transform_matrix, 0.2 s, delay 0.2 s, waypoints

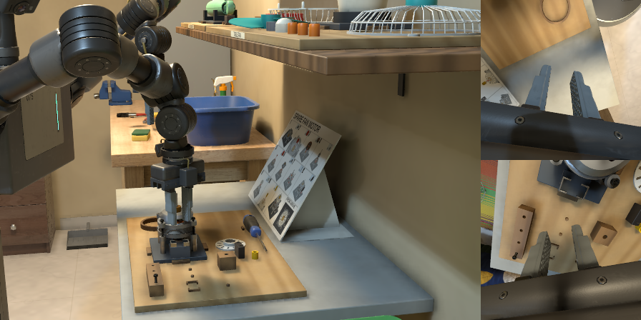R 500 -162 131, 0 0 -100, 61 79 0, 29. L 360 183 281, 0 0 -100, -95 31 0, 27. Base. Camera 822 -1457 558, -14 96 -22, 99 14 -1
right matrix: -0.790 0.612 -0.002 0.500 0.612 0.790 0.004 -0.162 0.004 0.002 -1.000 0.131; gripper: 0.029
left matrix: -0.311 -0.951 0.001 0.360 -0.951 0.311 -0.004 0.183 0.004 -0.002 -1.000 0.281; gripper: 0.027
base: 0.000 0.000 0.000

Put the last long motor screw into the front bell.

right matrix: -0.802 0.597 0.000 0.488 0.597 0.802 0.003 -0.263 0.002 0.002 -1.000 0.105
left matrix: -0.308 -0.951 0.001 0.360 -0.951 0.308 -0.005 0.184 0.004 -0.003 -1.000 0.281
